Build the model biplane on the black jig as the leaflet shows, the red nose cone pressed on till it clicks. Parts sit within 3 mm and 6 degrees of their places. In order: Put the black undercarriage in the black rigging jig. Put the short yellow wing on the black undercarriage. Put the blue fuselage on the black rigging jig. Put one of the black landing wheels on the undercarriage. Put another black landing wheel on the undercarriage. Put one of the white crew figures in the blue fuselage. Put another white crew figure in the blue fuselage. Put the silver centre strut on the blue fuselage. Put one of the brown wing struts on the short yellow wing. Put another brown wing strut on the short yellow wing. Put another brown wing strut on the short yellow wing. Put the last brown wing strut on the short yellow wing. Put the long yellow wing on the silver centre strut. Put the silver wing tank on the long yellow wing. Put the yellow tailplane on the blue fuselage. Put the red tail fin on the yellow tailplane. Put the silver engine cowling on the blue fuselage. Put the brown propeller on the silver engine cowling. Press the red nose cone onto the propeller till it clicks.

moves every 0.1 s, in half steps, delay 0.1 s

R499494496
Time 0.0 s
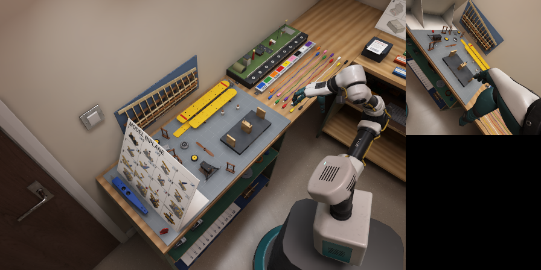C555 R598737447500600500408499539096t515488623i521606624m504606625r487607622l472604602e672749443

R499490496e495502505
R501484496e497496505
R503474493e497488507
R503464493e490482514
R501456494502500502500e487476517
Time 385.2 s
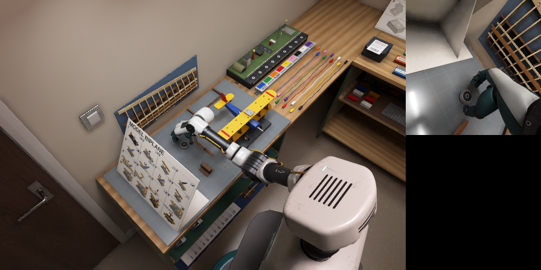C555 R461790443500600500403500524056t515511624i524582626m506582626r490541566l478539559e538743379

hold
hold
R499504496500500500500
R501514496
R501522496
R502524498
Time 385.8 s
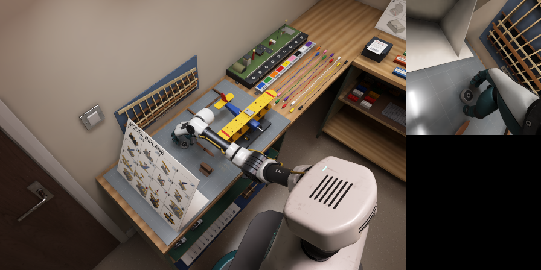C555 R461793443500600500403500524056t515511624i524582626m506582626r490541566l478539559e538743379

R502522498
R502516498500500500500
hold
R501500496
Rm500501500
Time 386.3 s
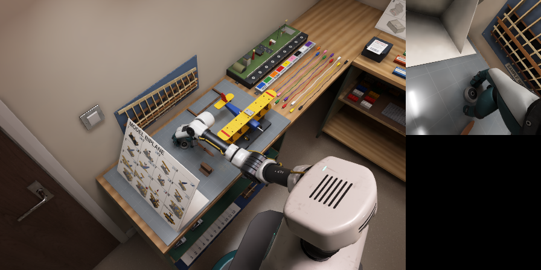C555 R461797443500600500403500524056t515511624i524582626m506582626r490541566l478539559e537743379

hold
hold
Rt500512500i500488500m500488500
hold
Rt500512500i500488500m500488500
Rt500504500
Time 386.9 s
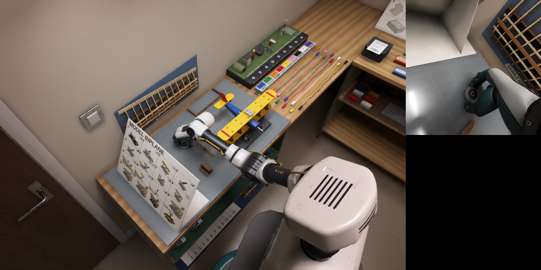C555 R461797443500600500403500524037t515521625i524573626m506573626r490541566l478539559e537743378

Rt500501499i499496499m500498499
Rt500507498i499495498m500496498r500500498l501500499
Rt501513497i499493498m500494498r500500497l501500497
R502498498
Rt501513498i499492499r500500497
Rm500494499r500500497l501500498
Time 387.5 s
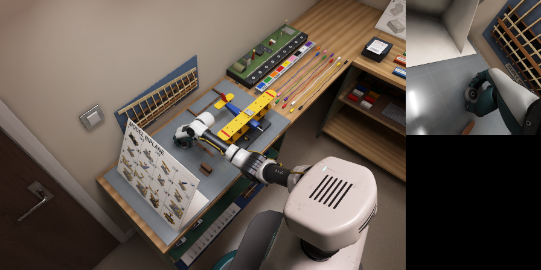C555 R461797443500600500403500524035t515521624i524571625m506572625r490541563l479539557e537743378

Rl501500498
Rm500493498r500500497l500500498
Rl500500498
hold
R502496498r500501497l500501498
R502490498
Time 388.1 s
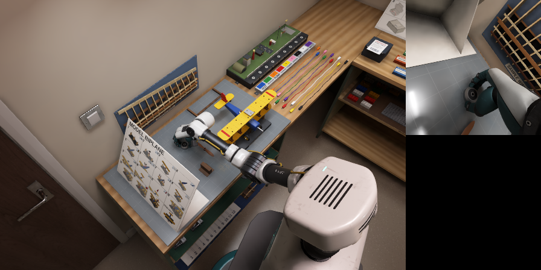C555 R461797443500600500403500524035t515521624i524571626m506571625r490540558l479540553e537743379

R502480498
R502466498502500498500
R508452497505498495500m500494498r499501499l500501499
R513440495508494490500
R521432494514492485500
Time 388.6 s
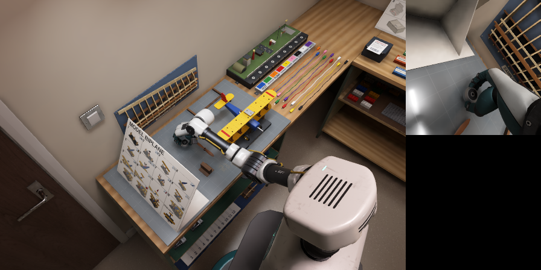C555 R463790443504600503403503523035t515521624i524570626m506571625r490542556l478541551e539743379

R525424493518490478500
R531422490522488474500
R535422490523486471500
R537424491525484469500
R537424491525482469500
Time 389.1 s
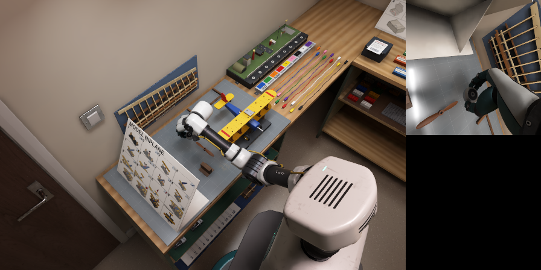C555 R471772442523595522403520515035t515521624i524570626m506571625r490542556l478541551e538744377

R537424491523482469500
R537424491522482467500
R537426491520482468500
R535428491520482468500
R537426491519482468500
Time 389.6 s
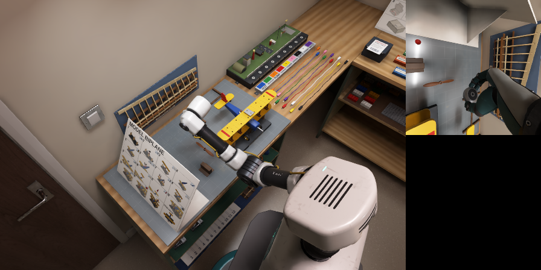C555 R481754442541580544410542507035t515521624i524570626m506571625r490542556l478541551e532743375

R537428491518480466500
R537434491518480466500
R537444491518480466500
R537456491516480467500
R537468493516480467500
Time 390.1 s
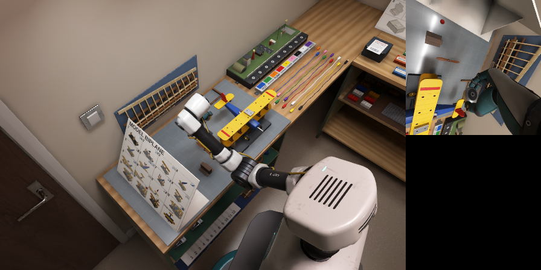C555 R491739441551559563424565501035t515521624i524570626m506571625r490542556l478541551e527741372

R539482493514480467500
R539492493514480467500
R539498493514480465500
R539500491514478465500
R539500491512478467500
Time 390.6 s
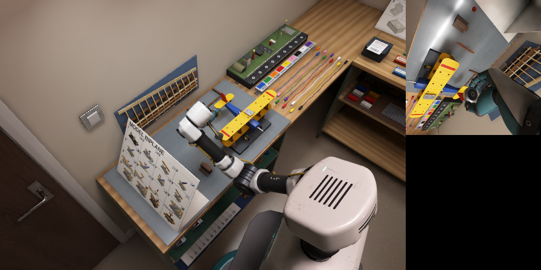C555 R501736440552535578446584499035t515521624i524570626m506571625r490542556l478541551e530747367

R539500493512478467500
R540502495512480465500
R539502493512480465500
R541500492510478466500
R541500492510478466500
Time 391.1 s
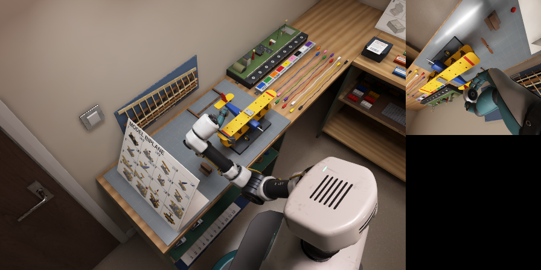C555 R510736440544513589472596500035t515521624i524570626m506571625r490542556l478541551e539753361

R542500494510478466500
R537500493510480468500
R526498495506488479500
hold
hold
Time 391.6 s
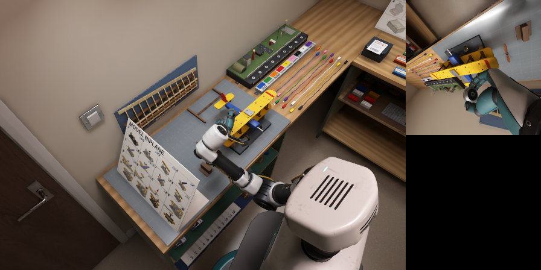C555 R517736439533499594493600503035t515521624i524570626m506571625r490542556l478541551e548758358

hold
hold
hold
R499498496
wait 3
R516498497504490487500
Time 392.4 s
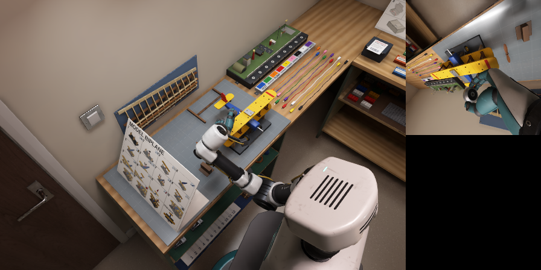C555 R517737439533499594493600503035t515521624i524570626m506571625r490542556l478541551e548758358

R532498496507482474500
R544500494508478466500
R544498494508478466500
R542500494508478466500t500513497r500501500
R540500495510478464500
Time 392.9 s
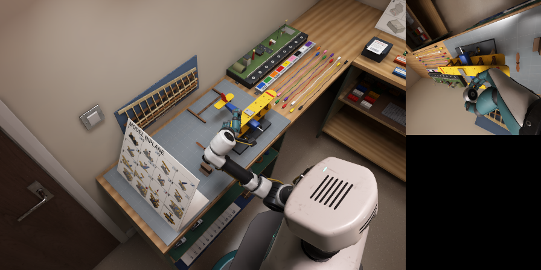C555 R524737439517488598514599509035t515521624i524570626m506571625r490542556l478541551e563761355

R540506495508478464500
R542512494508480464500
R542522496508480466500
R542528496508478466500
R542536496506478466500
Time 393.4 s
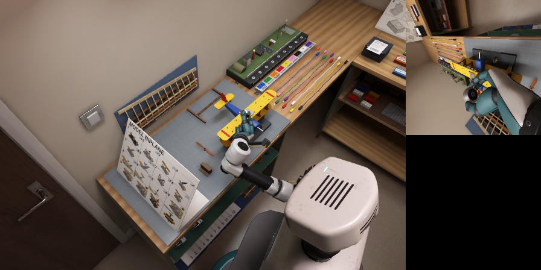C555 R534740439494479598540589521035t514521624i524570626m506571625r490543556l478541551e587760354

R542542496506478464500
R540544497508478464500
R540546497508478464500
R540546497506478466500
R540546497506478466500
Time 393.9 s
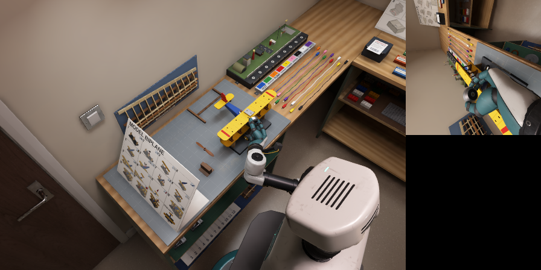C555 R543751438470479593559572536035t514521624i524570626m506571625r490543556l478541551e612749354

R540544499506478464500
R540544499508478464500
R540544499508478466500
R540544499508478466500
R538544499506478466500
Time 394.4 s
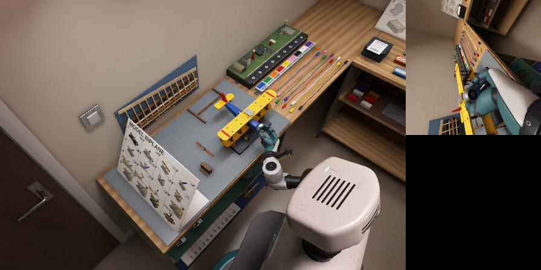C555 R553763438447486584569550552035t514521624i524570626m506571625r490543556l478541551e628734358

R536542499506478466500
R529538503507482470500
R521530506505484475500
R510522510505488481500
R502514510502490487500
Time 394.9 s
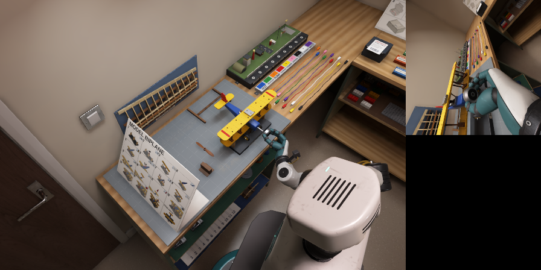C555 R560773438432496573569530566035t514521624i524570626m506571625r490543556l478541551e632727361

R494506509501496494500
R491500508t502513498
hold
R496498501
hold
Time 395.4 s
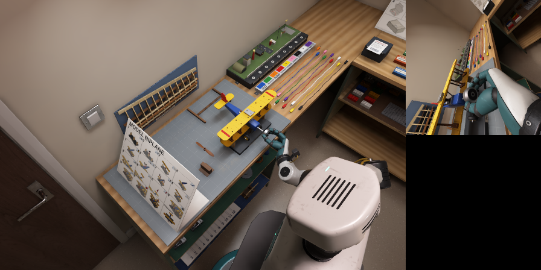C555 R559775440430499572569526568035t515521624i524570626m506571625r490543556l478541551e631727362

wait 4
R496498501
R494498501
hold
hold
hold
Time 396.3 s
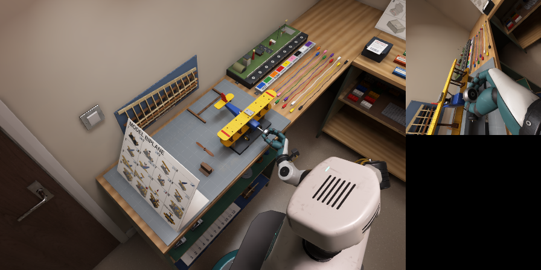C555 R559775440430499572569526568035t515521624i524570626m506571625r490543556l478541551e631728362

R494498501502498500500
R490500502
R489500506
R487498506
R489496508500498500500
R491498506
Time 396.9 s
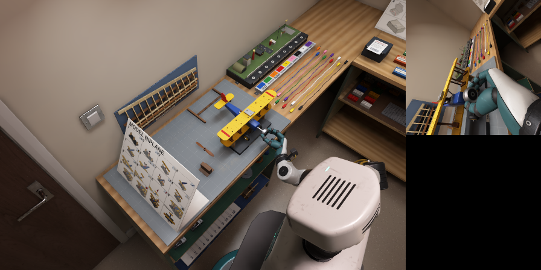C555 R557776441430498571568526568035t515521624i524570626m506571625r490543556l478541551e630729362

R493498505
R492498503
hold
hold
hold
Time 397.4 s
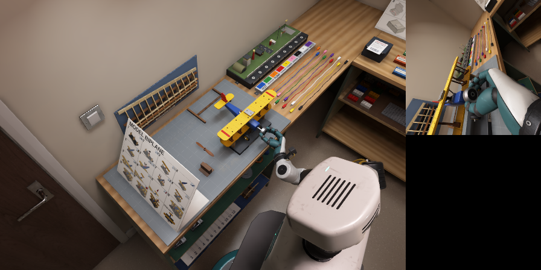C555 R556776443429498570568526569035t515521624i524570626m506571625r490543556l478541551e629730363

R491496506
R484496511
R479496516
R481498516
R481498516
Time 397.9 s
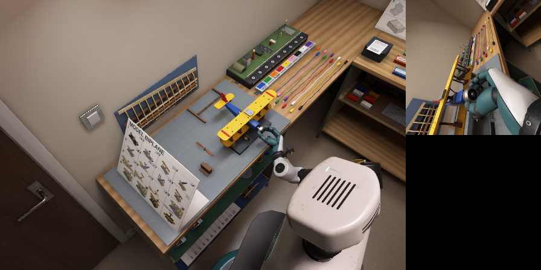C555 R553775445429498570568526569035t515521624i524570626m506571625r490543556l478541551e627732363

R482498513
R486496511
R491496506
hold
hold
